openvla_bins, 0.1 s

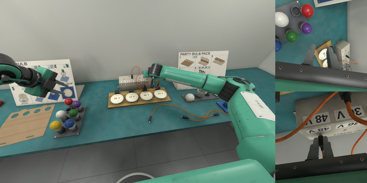R 83 -129 792, -13 -3 99, -99 10 -12, 11. L -365 -12 485, 16 26 95, 31 -93 20, 28. Base. Camera 540, 0 -74 -68

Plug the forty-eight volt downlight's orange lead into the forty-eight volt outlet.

128 130 130 128 128 128 0 128 128 128 128 128 128 65 128 128 128
